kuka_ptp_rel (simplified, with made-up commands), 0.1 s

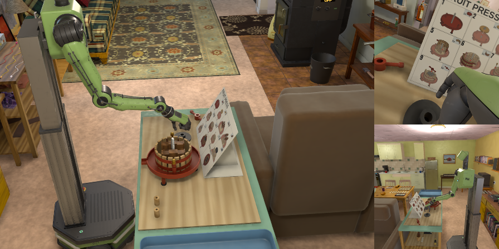R joints 12 -1 67 -40 18, 561 -137 78, 7 20 -98, 97 -25 2, 35, tips 15 12 124, 15 81 125, 7 44 74, -10 40 66. Torso joints 929. Base. Camera 263 -1842 1292, 15 81 -57, 98 -20 -1

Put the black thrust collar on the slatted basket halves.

PTP_REL {A1 0.29, A2 0.01, A3 -1.35, A4 1.06, A5 0.00}
